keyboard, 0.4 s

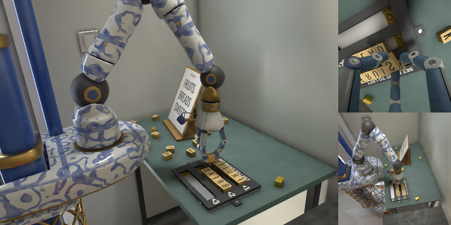R 90 451 765, -10 99 -5, 45 9 89, 29, tips 0 -23 146, 16 10 144, -21 14 147. Base. Camera 523, -3 36 93, 100 8 0

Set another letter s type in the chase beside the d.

> a17 f8 w1 k1 e4 j1 x15
